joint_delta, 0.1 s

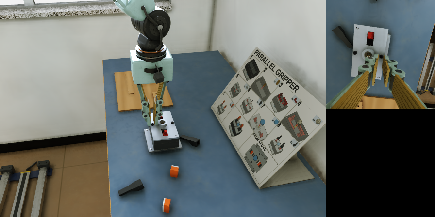R joints -18 37 105 0 38 109, 746 235 98, 0 0 -100, -100 1 0, 12. Torso joints 22. Camera 629 -513 710, 16 78 -60, 98 -20 1

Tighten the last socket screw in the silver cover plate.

R500499501500499466510
